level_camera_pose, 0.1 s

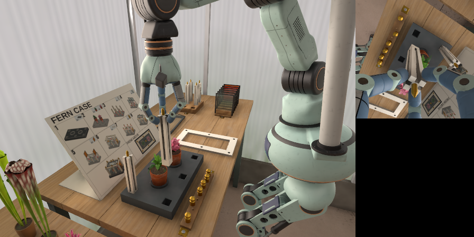R -41 206 462, 0 100 1, -91 0 41, 22, tips 0 -18 146, 17 10 147, -17 10 146. Base. Camera 504, -1 42 91, 100 2 0
R490552366500600501409500541022t500500500i500500500m500500500 B500500500

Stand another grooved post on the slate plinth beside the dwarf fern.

R489564361500600501409499541007t500502499i492498497m508498497
